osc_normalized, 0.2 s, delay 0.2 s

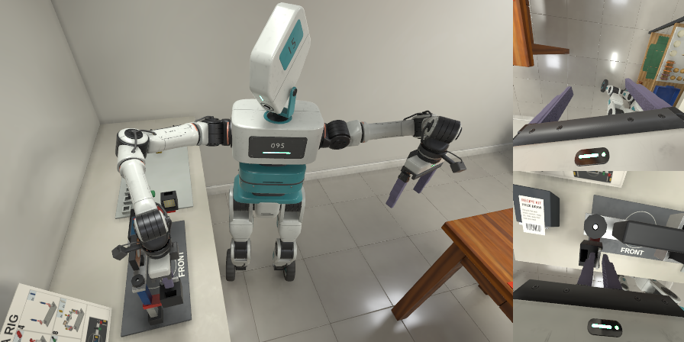R 537 -329 215, 0 -2 -100, -97 -24 0, 18. L 316 416 348, 0 0 -100, 48 -88 0, 128. Base. Camera 919 -114 989, -74 4 -67, 2 100 4

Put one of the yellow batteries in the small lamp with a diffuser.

[-0.161, 0.070, 0.060, 0.000, 0.000, 0.000, 0.47, 0.000, 0.000, 0.000, 0.000, 0.000, 0.000, -1.00, 0.000, 0.000, 0.000]
